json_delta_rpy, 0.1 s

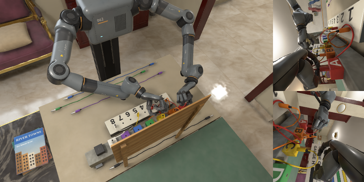R 672 5 1048, 90 -14 -42, 28 92 28, 13, tips 17 26 108, 26 67 109, 6 44 75, -13 41 67. L 681 182 1002, 87 -27 -42, 14 94 -30, 0, tips 15 -37 106, 24 -52 109, 6 -44 65, -13 -42 57. Base. Camera 931 -297 1896, -44 26 -86, 47 88 3

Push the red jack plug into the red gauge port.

{"right": {"position": {"x": -3.0, "y": -3.7, "z": 1.8}, "rotation": {"roll": -0.6, "pitch": 0.3, "yaw": 0.5}, "grip": 0.14}, "left": {"position": {"x": -0.1, "y": 0.0, "z": 1.0}, "middle": {"middle_x": 0.0, "middle_y": -1.0, "middle_z": -0.6}, "ring": {"ring_x": -0.2, "ring_y": -1.2, "ring_z": -1.2}}}
